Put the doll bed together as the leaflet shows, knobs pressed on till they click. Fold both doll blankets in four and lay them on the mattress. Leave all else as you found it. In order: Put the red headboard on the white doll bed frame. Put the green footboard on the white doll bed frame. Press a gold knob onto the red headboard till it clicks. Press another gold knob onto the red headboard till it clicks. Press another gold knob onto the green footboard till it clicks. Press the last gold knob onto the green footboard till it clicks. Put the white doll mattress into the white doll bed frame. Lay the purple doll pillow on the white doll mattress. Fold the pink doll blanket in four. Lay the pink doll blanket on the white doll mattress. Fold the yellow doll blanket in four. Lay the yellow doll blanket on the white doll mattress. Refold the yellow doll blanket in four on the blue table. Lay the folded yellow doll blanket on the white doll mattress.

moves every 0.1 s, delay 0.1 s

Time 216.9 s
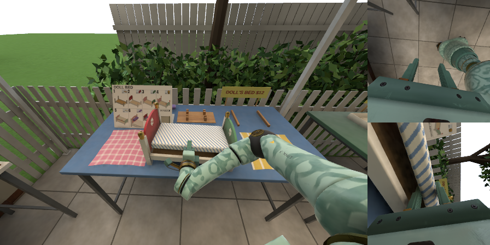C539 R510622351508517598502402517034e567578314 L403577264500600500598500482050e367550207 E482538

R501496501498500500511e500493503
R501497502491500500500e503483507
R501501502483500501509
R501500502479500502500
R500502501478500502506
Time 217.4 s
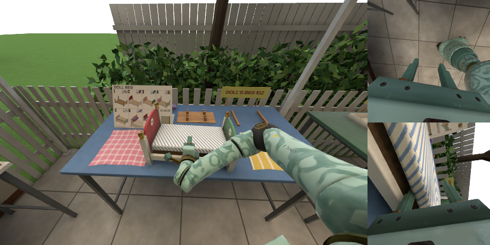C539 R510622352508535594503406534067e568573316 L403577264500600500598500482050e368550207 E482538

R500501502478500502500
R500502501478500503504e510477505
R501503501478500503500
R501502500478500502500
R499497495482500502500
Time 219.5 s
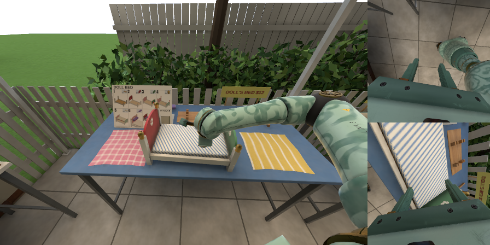C539 R526601348504581559507441581080e595545314 L403577264500600500598500482050e367549207 E482538

R544469510
R544469510
R544470510
R543470510
R543470510
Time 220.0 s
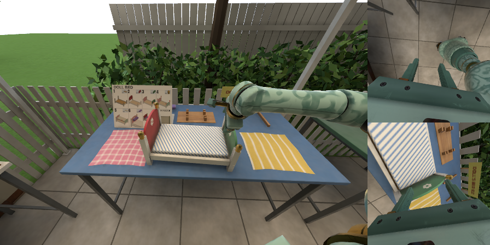C539 R550584353505581558507441581080e616541299 L403577264500600500598500482050e367549207 E482538

R541472509
R525483505500500500500
R508494502
hold
hold
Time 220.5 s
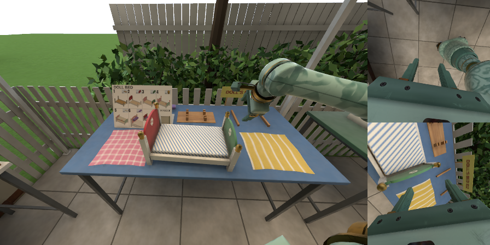C539 R566573357504581558507441581080e624541288 L403577264500600500598500482050e367549207 E482538

hold
hold
hold
hold
R500500499
hold
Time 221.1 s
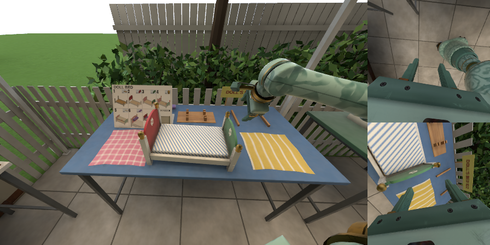C539 R566574357505581559507441581080e624541289 L403577264500600500598500482050e368549207 E482538

hold
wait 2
B502500502
B505499506
B508499508
B510498511
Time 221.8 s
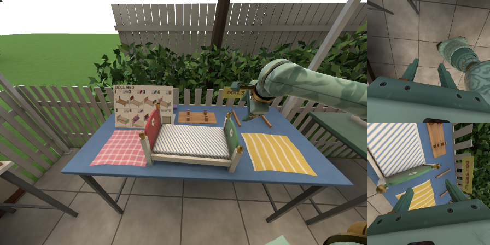C539 R566574357505581559507441581080e625541288 L403577264500600500598500482050e367549207 E482538

B512497513
B515497516
B518497518
B520496521
B521495523
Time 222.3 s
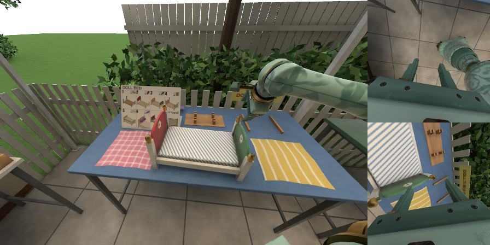C539 R566574357505581559507441581080e624541289 L403577264500600500598500482050e367549207 E482538

B523495525
B525495526
B526495528
B528495530
B529494531
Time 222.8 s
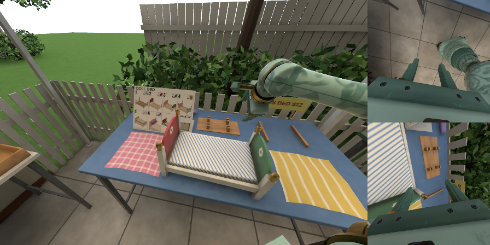C539 R566574357505581559507441581080e625541286 L403577264500600500598500482050e368549207 E482538

B530494532
B531494533
B531494533
B531494533
B532494533
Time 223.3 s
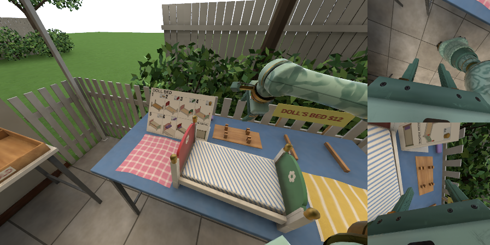C539 R566574357505581559507441581080e625541285 L403577264500600500598500482050e368549207 E482538

B532494533
B531494533
B530494533
B529494532
B528494530
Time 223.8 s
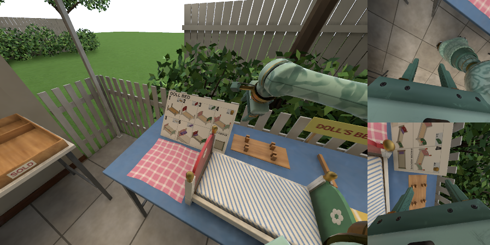C539 R566574357505581559507441581080e625541285 L403577264500600500598500482050e368549207 E482538

B528494529
B526495528
B524495526
B523495524
B521496522
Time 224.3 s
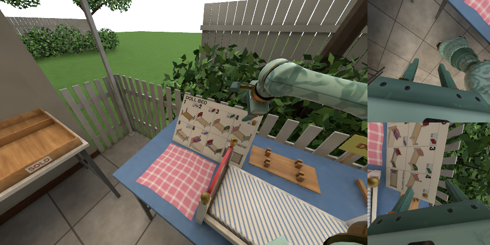C539 R566574357505581559507441581080e625541286 L403577264500600500598500482050e368549207 E482538

B518496520
B516497517
B514497515
B512497512
B509498510
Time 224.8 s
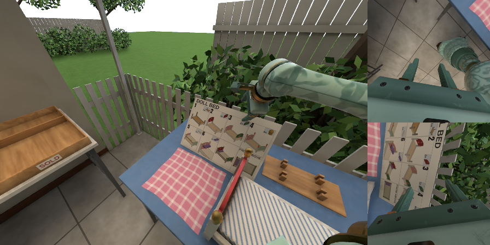C539 R566574357505581559507441581080e624541289 L403577264500600500598500482050e368549207 E482538

B507499507
B504499504
hold
hold
hold
